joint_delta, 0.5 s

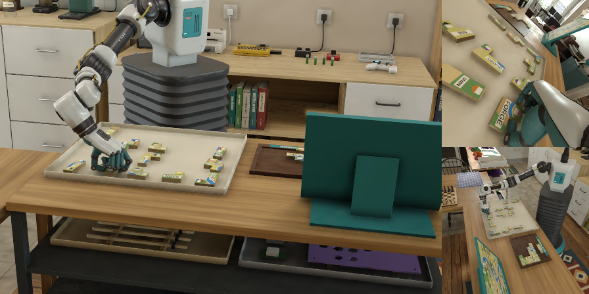R joints 33 54 56 80 -83 -71, 456 -579 8, 0 0 -100, 72 69 0, 23, tips 17 20 107, 16 74 108, 6 43 74, -10 41 66, -22 39 59. Torso joints 282. Base. Camera 1901 -1389 708, -72 60 -35, 64 77 3

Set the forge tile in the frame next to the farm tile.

R501500499499500500477t500504499i501490499m500500499l500500500 B500500500
